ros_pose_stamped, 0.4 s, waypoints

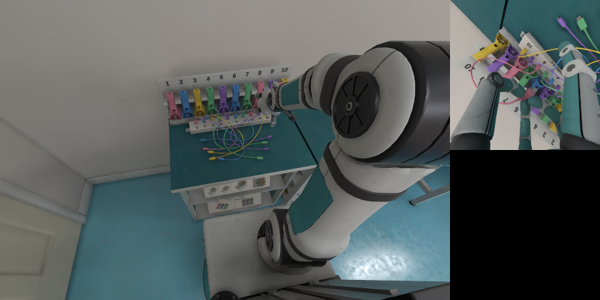R 585 -105 202, 68 -14 -72, 19 98 -1, 11, tips 0 -13 132, 89 -28 145, 7 12 132, -8 11 132, -88 -28 145. Base. Head -10 56. Camera 11 174 756, 55 -10 -83, -17 -99 0
pose: {position: {x: 0.5854, y: -0.1052, z: 0.2024}, orientation: {x: 0.086, y: 0.923, z: -0.041, w: 0.372}}
gripper: {position: 0.0110}
thumb: {thumb_x: 0.0000, thumb_y: -0.0134, thumb_z: 0.1319}
index: {index_x: 0.0888, index_y: -0.0284, index_z: 0.1455}
middle: {middle_x: 0.0066, middle_y: 0.0117, middle_z: 0.1321}
ring: {ring_x: -0.0075, ring_y: 0.0114, ring_z: 0.1322}
little: {little_x: -0.0883, little_y: -0.0284, little_z: 0.1453}
base: {forward: 0.0000, left: 0.0000, turn_left: 0.000}
head: {pan: -0.172, tilt: 0.973}

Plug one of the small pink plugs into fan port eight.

pose: {position: {x: 0.5967, y: -0.1144, z: 0.2034}, orientation: {x: 0.067, y: 0.912, z: -0.050, w: 0.400}}
gripper: {position: 0.0000}
thumb: {thumb_x: 0.0000, thumb_y: -0.0053, thumb_z: 0.1259}
index: {index_x: 0.0890, index_y: -0.0287, index_z: 0.1452}
middle: {middle_x: 0.0055, middle_y: 0.0038, middle_z: 0.1271}
ring: {ring_x: -0.0036, ring_y: 0.0043, ring_z: 0.1270}
little: {little_x: -0.0892, little_y: -0.0287, little_z: 0.1446}
base: {forward: 0.0001, left: -0.0006, turn_left: 0.000}
